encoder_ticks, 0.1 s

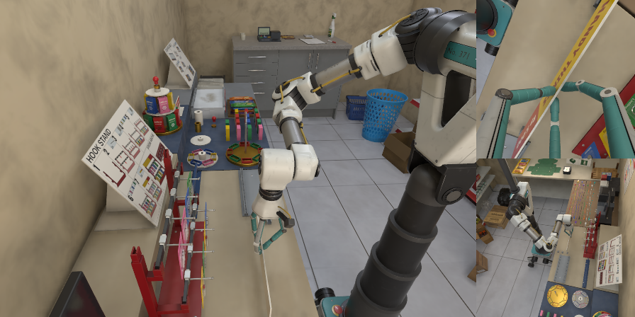R joints 53 28 -90 114 49 -87 88, 430 -8 94, 6 0 -100, 100 0 6, 11, tips 0 -6 198, 13 6 200, -14 6 200. Torso joints 523. Base. Camera 531 526 760, -5 -83 -55, -100 6 0
2646,2368,1020,3348,2606,1054,3044,11,0,-6,198,13,6,200,-14,6,200,523,0,0,2048

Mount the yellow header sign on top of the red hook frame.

2648,2366,1020,3347,2609,1049,3044,7,0,5,195,12,-3,198,-13,-3,198,523,0,0,2048
